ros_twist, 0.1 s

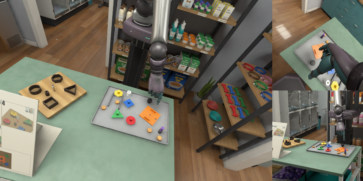R 454 276 110, -32 2 -95, 83 49 -27, 72, tips 15 -12 123, 15 106 124, 6 44 75, -10 40 67, -21 39 59. Base. Camera 997 253 633, -69 -11 -72, -36 91 21

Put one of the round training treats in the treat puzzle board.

twist: {linear: {x: 0.107, y: 0.047, z: 0.021}, angular: {x: 0.54, y: -0.36, z: -1.63}}
gripper: {position: 0.072}
thumb: {thumb_x: 0.000, thumb_y: 0.000, thumb_z: 0.000}
index: {index_x: 0.000, index_y: 0.000, index_z: 0.000}
middle: {middle_x: 0.000, middle_y: 0.000, middle_z: 0.000}
ring: {ring_x: 0.000, ring_y: 0.000, ring_z: 0.000}
little: {little_x: 0.000, little_y: 0.000, little_z: 0.000}
cmd_vel: {linear: {x: 0.000, y: 0.000}, angular: {z: 0.00}}
